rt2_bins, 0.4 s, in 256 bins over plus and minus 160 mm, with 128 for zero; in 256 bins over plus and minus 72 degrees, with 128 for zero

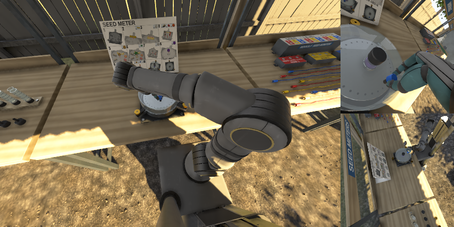R 347 132 124, 2 -3 -100, 51 -86 4, 5, tips 13 27 105, 14 51 105, 5 38 53. Base. Head -10 58. Camera 7 147 520, 52 -9 -85, -17 -98 0

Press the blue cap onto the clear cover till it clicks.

0 128 129 122 128 129 128 255 128 128 128 128 128 128 128 128 128 128 128 128 128 128
